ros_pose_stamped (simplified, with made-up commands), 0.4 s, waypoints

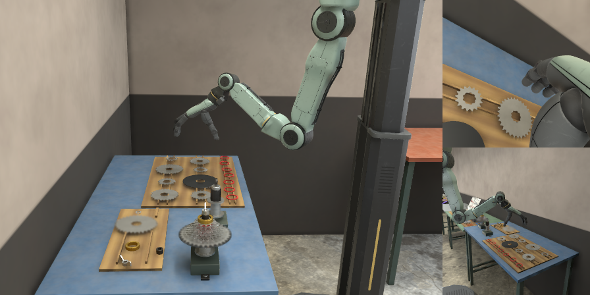R 557 -185 202, 1 -1 -100, 99 -10 1, 115, tips 20 -27 139, 27 139 139, 5 141 139, -16 143 134. Base. Camera 297 1452 678, 9 -95 -30, -99 -10 2
pose: {position: {x: 0.5573, y: -0.1846, z: 0.2018}, orientation: {x: 0.742, y: 0.670, z: 0.002, w: 0.006}}
gripper: {position: 0.1152}
thumb: {thumb_x: 0.0196, thumb_y: -0.0275, thumb_z: 0.1387}
index: {index_x: 0.0270, index_y: 0.1392, index_z: 0.1388}
middle: {middle_x: 0.0051, middle_y: 0.1406, middle_z: 0.1392}
ring: {ring_x: -0.0163, ring_y: 0.1430, ring_z: 0.1343}
base: {forward: 0.0000, left: 0.0000, turn_left: 0.000}

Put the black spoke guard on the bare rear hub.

pose: {position: {x: 0.5411, y: -0.1528, z: 0.1300}, orientation: {x: 0.748, y: 0.664, z: 0.002, w: 0.006}}
thumb: {thumb_x: 0.0196, thumb_y: -0.0295, thumb_z: 0.1377}
index: {index_x: 0.0271, index_y: 0.1422, index_z: 0.1382}
middle: {middle_x: 0.0050, middle_y: 0.1430, middle_z: 0.1391}
ring: {ring_x: -0.0164, ring_y: 0.1429, ring_z: 0.1341}
